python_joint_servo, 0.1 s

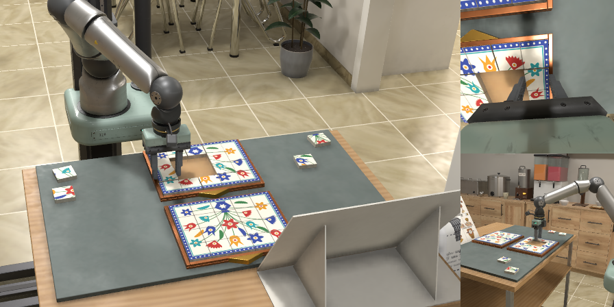R joints 31 42 58 94 -38 66 36, 577 75 41, 0 0 -100, 0 -100 0, 48. Torso joints 361. Base. Camera 2056 -270 1069, -80 27 -54, 30 95 5
arm.servo_j([0.535, 0.728, 1.006, 1.633, -0.663, 1.153, 0.635])
arm.gripper.move(0.048)
torso.move(0.361)
base.move(0.000, 0.000, 0.000)

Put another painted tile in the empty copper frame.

arm.servo_j([0.543, 0.739, 1.019, 1.635, -0.678, 1.156, 0.644])
arm.gripper.move(0.038)
